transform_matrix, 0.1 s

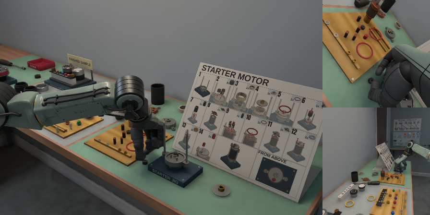R 622 140 23, 4 -13 -99, 23 96 -12, 5, tips 23 39 129, 24 74 131, 8 52 90, -13 49 80. Base. Camera 764 -689 580, -10 90 -42, 99 11 -1
matrix: -0.971 0.234 0.042 0.622 0.227 0.965 -0.134 0.140 -0.071 -0.120 -0.990 0.023; gripper: 0.005; thumb: 0.023 0.039 0.129; index: 0.024 0.074 0.131; middle: 0.008 0.052 0.090; ring: -0.013 0.049 0.080
base: 0.000 0.000 0.000

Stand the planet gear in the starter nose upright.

matrix: -0.971 0.234 0.040 0.622 0.227 0.965 -0.134 0.140 -0.069 -0.121 -0.990 0.066; thumb: 0.023 0.038 0.129; index: 0.023 0.074 0.130
base: 0.000 0.000 -0.001
